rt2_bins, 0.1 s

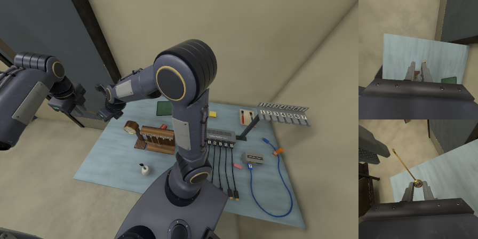R 516 -134 274, 55 27 -79, 21 -96 -18, 23. L 558 -72 352, 28 2 -96, 48 -87 12, 16. Base. Head -53 53. Camera 18 -60 741, 37 -48 -80, -79 -61 0

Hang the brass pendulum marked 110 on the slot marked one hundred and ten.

0 128 129 128 128 128 128 255 128 127 128 129 128 130 219 128 128 128 128 128
